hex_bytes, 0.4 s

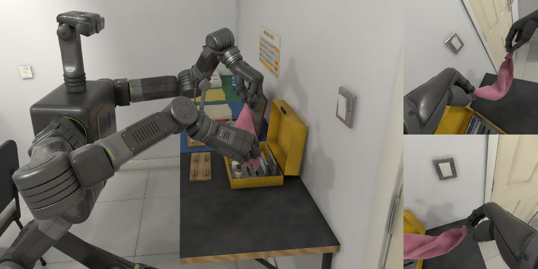R 98 413 789, 36 75 55, 85 -3 -52, 0, tips 17 48 121, 24 55 124, 6 54 124, -10 43 56, -22 42 51. L 127 365 1006, 3 99 -15, -80 11 59, 0, tips 13 -39 125, 23 -47 125, 2 -49 126, -10 -43 56, -22 -42 51. Base. Camera 713, -2 41 91, 100 5 0

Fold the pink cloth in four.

70677B9EA8CB9837A3FFF80080080080080080080080080080080080080080080080A7296E88294A9B07FFF800800800800800800800800800800800800800800800800800800
